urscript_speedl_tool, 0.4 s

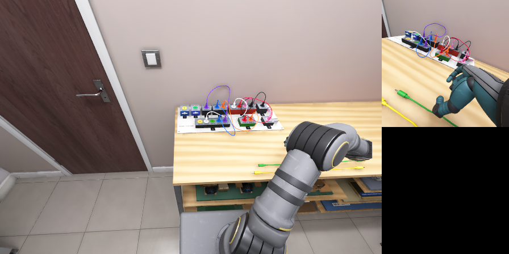R 423 567 384, -49 87 -3, -6 0 100, 25, tips 14 13 90, 13 66 92, 5 36 62. Base. Camera 645, 0 73 68, 100 0 0

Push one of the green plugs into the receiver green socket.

speedl(in_tool([0.004, -0.002, 0.000, 0.00, 0.00, 0.00]), a=5)
rq_move(175)
set_thumb([0.000, 0.000, 0.000])
set_index([0.000, 0.000, 0.000])
set_middle([0.000, 0.000, 0.000])
set_base([-0.053, 0.142, 0.000])
